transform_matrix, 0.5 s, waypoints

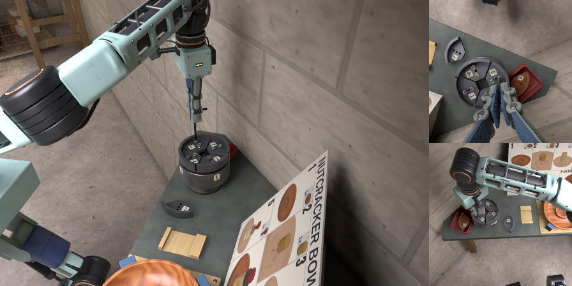R 499 286 191, 0 0 -100, -50 87 0, 4. Base. Camera 670 -415 674, -14 77 -62, 99 16 -1
matrix: -0.866 -0.501 0.000 0.499 -0.501 0.866 0.002 0.286 -0.001 0.002 -1.000 0.191; gripper: 0.004
base: 0.000 0.000 0.000

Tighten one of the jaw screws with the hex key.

matrix: -0.995 -0.096 -0.007 0.500 -0.096 0.995 0.002 0.285 0.006 0.003 -1.000 0.189; gripper: 0.000
